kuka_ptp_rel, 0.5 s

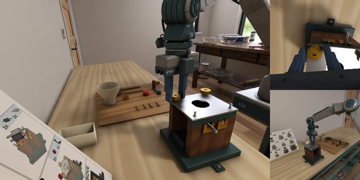R joints 27 36 47 87 -28 69 -75, 606 37 155, 0 0 -100, -99 -17 0, 37. Torso joints 491. Base. Camera 824 374 342, -25 -89 -39, -95 30 -6

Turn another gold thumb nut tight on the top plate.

PTP_REL {A1 -6.37, A2 -3.63, A3 -10.71, A4 0.49, A5 7.13, A6 -2.40, A7 38.80}
GRIP(0.0)
